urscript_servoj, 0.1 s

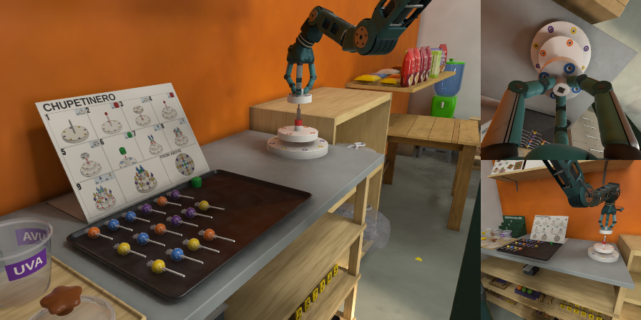R joints 11 39 70 17 -73 154, 641 -76 1039, 0 0 -100, -96 -27 0, 21, tips 0 -19 152, 17 10 151, -16 9 152. Torso joints 828. Base. Camera -361 793 1237, 80 -50 -33, -53 -85 -1
servoj([0.1884, 0.6808, 1.2182, 0.3025, -1.2687, 2.6798])
rq_move(218)
set_thumb([0.000, -0.019, 0.152])
set_index([0.017, 0.010, 0.151])
set_middle([-0.016, 0.009, 0.152])
set_torso([0.828])
set_base([0.000, 0.000, 0.0000])

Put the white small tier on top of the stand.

servoj([0.1887, 0.6802, 1.2105, 0.3037, -1.2610, 2.6765])
rq_move(243)
set_thumb([0.000, -0.008, 0.147])
set_index([0.002, 0.001, 0.144])
set_middle([-0.002, 0.000, 0.144])
set_base([0.000, 0.000, 0.0001])
